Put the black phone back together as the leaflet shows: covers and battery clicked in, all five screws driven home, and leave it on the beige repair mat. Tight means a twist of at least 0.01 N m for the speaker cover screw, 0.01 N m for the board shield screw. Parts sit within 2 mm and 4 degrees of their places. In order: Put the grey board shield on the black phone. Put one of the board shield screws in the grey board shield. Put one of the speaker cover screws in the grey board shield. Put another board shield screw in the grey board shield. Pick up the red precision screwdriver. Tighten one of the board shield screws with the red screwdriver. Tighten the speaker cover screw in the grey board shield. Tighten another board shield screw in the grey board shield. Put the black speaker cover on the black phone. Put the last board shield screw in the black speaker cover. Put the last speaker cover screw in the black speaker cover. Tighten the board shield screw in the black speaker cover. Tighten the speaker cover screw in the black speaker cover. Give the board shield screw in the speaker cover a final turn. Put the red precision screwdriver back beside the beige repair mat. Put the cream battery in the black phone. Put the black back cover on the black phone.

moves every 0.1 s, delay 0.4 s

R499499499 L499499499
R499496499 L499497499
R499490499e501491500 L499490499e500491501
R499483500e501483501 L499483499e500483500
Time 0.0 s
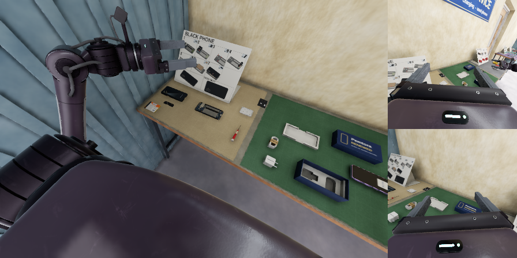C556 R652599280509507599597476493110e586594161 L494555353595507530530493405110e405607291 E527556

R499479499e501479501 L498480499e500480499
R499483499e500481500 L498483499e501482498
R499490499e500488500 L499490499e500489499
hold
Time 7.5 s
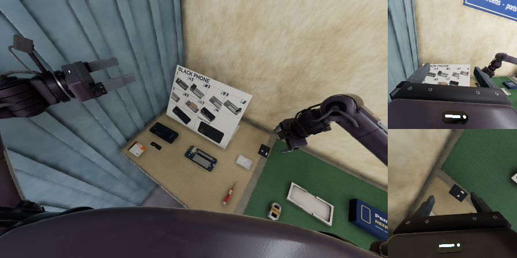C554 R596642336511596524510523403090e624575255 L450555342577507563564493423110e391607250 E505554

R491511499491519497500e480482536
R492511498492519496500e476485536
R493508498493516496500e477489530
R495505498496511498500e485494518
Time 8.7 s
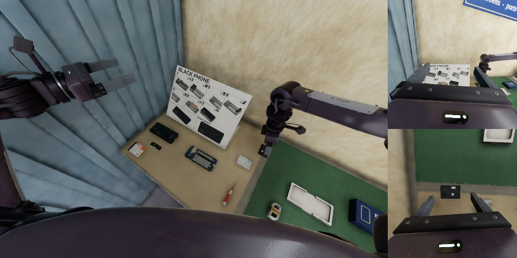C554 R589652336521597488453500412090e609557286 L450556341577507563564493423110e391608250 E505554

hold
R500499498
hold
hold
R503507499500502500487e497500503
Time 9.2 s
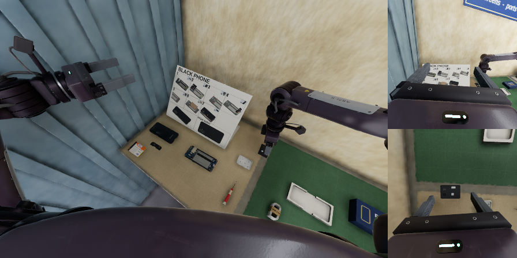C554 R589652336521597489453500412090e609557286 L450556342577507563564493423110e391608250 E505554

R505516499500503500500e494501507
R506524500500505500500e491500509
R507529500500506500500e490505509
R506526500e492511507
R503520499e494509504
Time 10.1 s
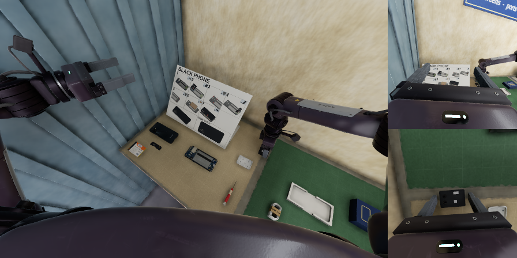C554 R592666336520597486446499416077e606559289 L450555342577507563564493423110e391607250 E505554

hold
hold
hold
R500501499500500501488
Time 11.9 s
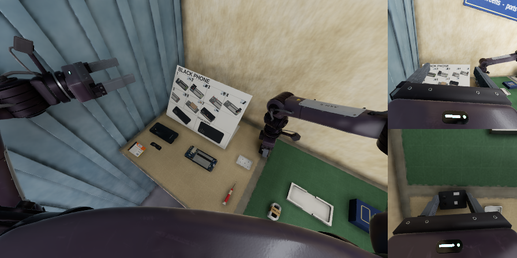C554 R589662335519597488454498411067e606558288 L450556341577507563564493423110e391608250 E505554

R457499491500462508500e492495508
R458499491501462508500e493497506
R459499492501462507500e490498509
R459499494502462507500e488497510
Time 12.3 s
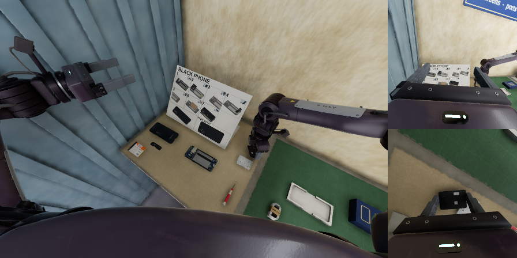C554 R572661331512599493505492400067e607556288 L450556342577507563564493423110e392608250 E505554

R460499495503462506500
R461498495504461505500
R462498497505461505500
R463499498506462505500
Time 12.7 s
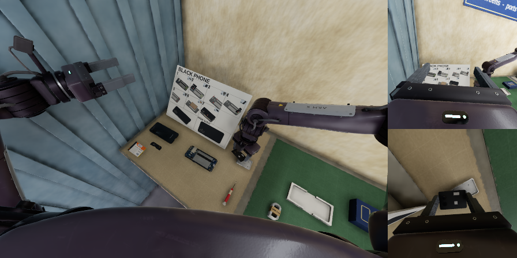C554 R553660328504600498560497420067e603554291 L450556342577507563564493423110e391607250 E505554

R464499499506462504500e483495511
R464498500507462503500
R465498502508462503500
R466498502509462503500
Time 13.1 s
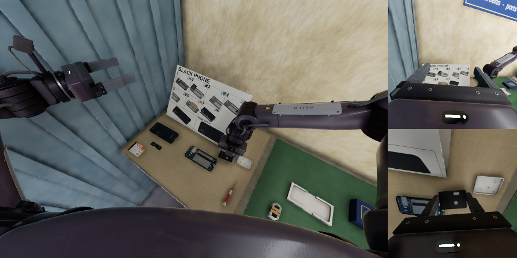C554 R538660326496600504592505462067e598552296 L450556342577507563564493423110e392607250 E505554

R467498503510462502500
R468498503511463501500e479493509
R473498503510469501500e479492508
R478498502508475500500e483495506
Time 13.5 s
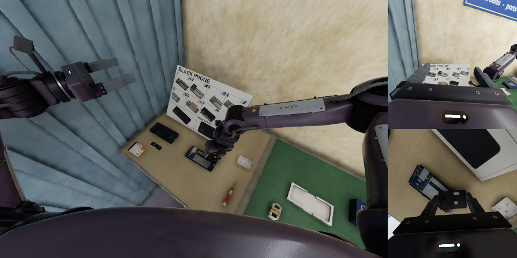C554 R519660327486599510595511528067e590551300 L450556342577507563564493423110e392608250 E505554

R484498501506481500500
R489499501505486500500
R494499501503491500500
R497499500502496501500
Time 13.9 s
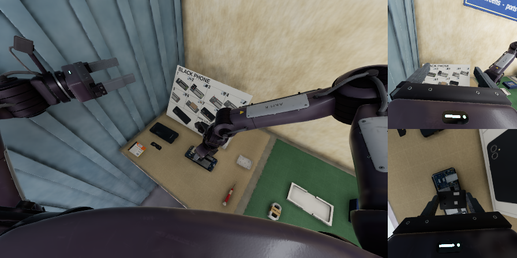C554 R507659328479597515572505570067e581548304 L451556342577507563564493423110e392608250 E505554

R499499499501498501500
hold
hold
hold
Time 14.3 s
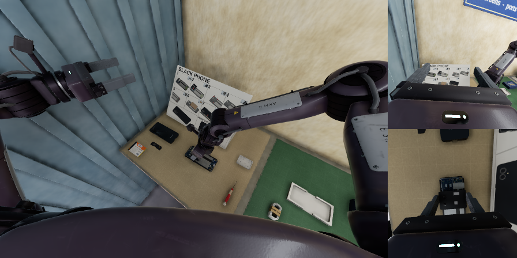C554 R501659329476596517553499585067e577547305 L451556342577507563564493423110e392607250 E505554

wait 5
R502500499
hold
hold
hold
R491507506500501500500
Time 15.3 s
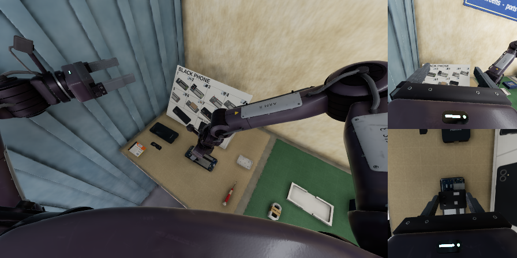C554 R501659329475595517552499585067e577547305 L451556342577507563564493423110e392607250 E505554

R483514512
R484514510500501500500
R489511506500501500500
R496508503
R500506500
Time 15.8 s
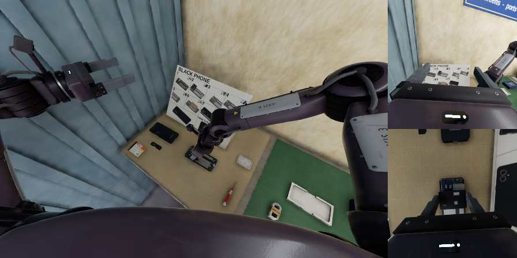C554 R499660331475595517553499585067e575548306 L451556342577507563564493423110e392607250 E505554

hold
R501500499500500500505
R501500499
hold
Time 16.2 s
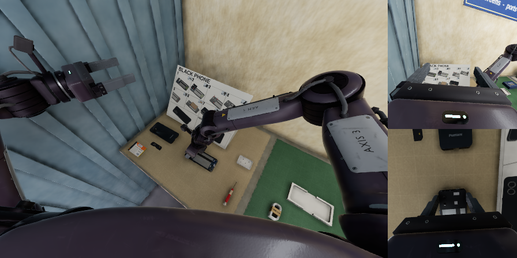C554 R494665334475596517553499584067e569553307 L451556342577507563564493423110e392607250 E505554

hold
hold
hold
R501495499
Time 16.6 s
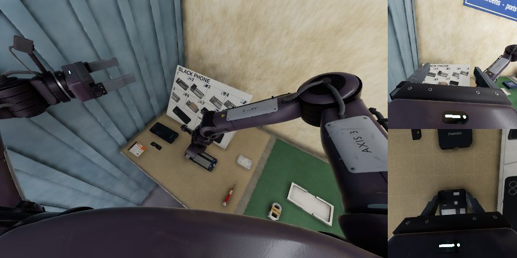C554 R494666334476596517554499584067e569554308 L451556342577507563564493423110e392607250 E505554

R501492499500500500460
R501494499500500500460
R500497499500500500460
R500499499
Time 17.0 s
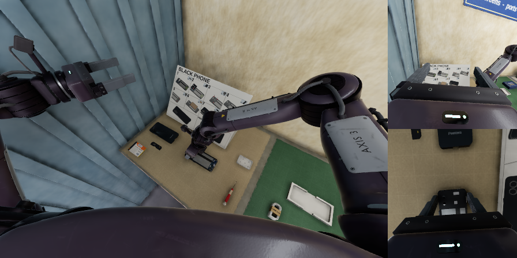C554 R494666334476596517554499584072e569554308 L451556342577507563564493423110e392607250 E505554

hold
R501499499500500501464
R501499499
hold
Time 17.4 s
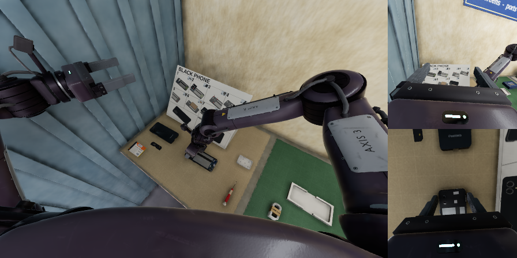C554 R494665334476596516554499584070e569552307 L451556342577507563564493423110e392607250 E505554

hold
hold
hold
R500501499
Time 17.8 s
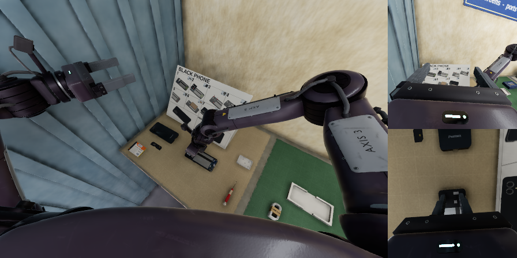C554 R494665334475595516554500584027e570552307 L451556342577507563564493423110e392607250 E505554

R500504500
R500505500
R500504499
R500504499
R500506499
hold
